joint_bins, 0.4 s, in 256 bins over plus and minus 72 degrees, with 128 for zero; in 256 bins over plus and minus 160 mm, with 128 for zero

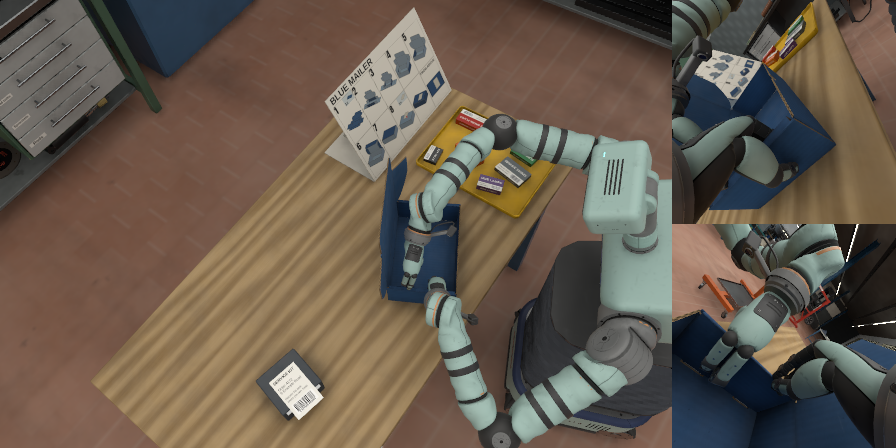R joints 110 35 -77 78 125 -45 -19, 589 123 92, 13 24 -96, 5 97 25, 0, tips 14 39 104, 18 50 107, 4 38 105. L joints 62 55 -25 114 110 -93 8, 521 130 38, 11 0 -99, -23 97 -2, 6, tips 12 -30 103, 17 -48 104, 3 -49 105. Torso joints 106. Base. Camera 497 679 1423, 20 -45 -87, -96 -25 -10

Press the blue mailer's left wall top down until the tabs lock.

128 128 128 128 128 128 129 2 128 128 128 128 128 128 128 128 128 128 128 128 128 128 128 128 1 128 129 129 128 127 129 128 128 129 128 128 128 128
